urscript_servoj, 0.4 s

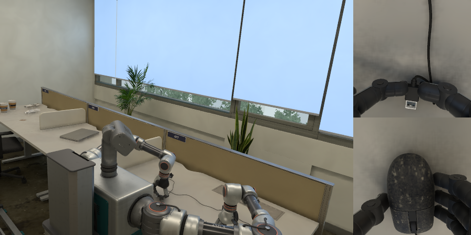R joints 88 65 -88 108 -91 90 75, 473 -337 27, 0 0 -100, -85 53 0, 49, tips 0 -34 144, 23 32 146, 0 32 146, -23 32 146. L joints 102 27 -111 95 -85 84 -25, 516 150 8, 0 19 -98, 0 -98 -19, 8, tips 0 15 128, 23 -78 145, 0 -11 130, -23 -78 145. Torso joints 499. Base. Camera -559 -844 861, 74 62 -24, 65 -75 7
servoj([1.5339, 1.1422, -1.5422, 1.8891, -1.5848, 1.5692, 1.3017]) # right
rq_move(156) # right
set_thumb([0.000, -0.034, 0.144]) # right
set_index([0.023, 0.032, 0.146]) # right
set_middle([0.000, 0.032, 0.146]) # right
set_ring([-0.023, 0.032, 0.146]) # right
servoj([1.7838, 0.4786, -1.9375, 1.6626, -1.4859, 1.4620, -0.4303]) # left
rq_move(238) # left
set_thumb([0.000, 0.015, 0.128]) # left
set_index([0.023, -0.078, 0.145]) # left
set_middle([0.000, -0.011, 0.130]) # left
set_ring([-0.023, -0.078, 0.145]) # left
set_torso([0.499])
set_base([0.000, 0.000, 0.0000])

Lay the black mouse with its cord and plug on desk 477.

servoj([1.5247, 1.1420, -1.5450, 1.8882, -1.5917, 1.5596, 1.3012]) # right
rq_move(185) # right
set_thumb([0.000, -0.007, 0.135]) # right
set_index([0.023, 0.017, 0.143]) # right
set_middle([0.000, 0.016, 0.142]) # right
set_ring([-0.023, 0.017, 0.143]) # right
servoj([1.7758, 0.4777, -1.9403, 1.6617, -1.4936, 1.4547, -0.4285]) # left
rq_move(255) # left
set_thumb([0.000, 0.001, 0.120]) # left
set_middle([0.000, 0.014, 0.113]) # left
set_base([0.000, 0.000, -0.0004])
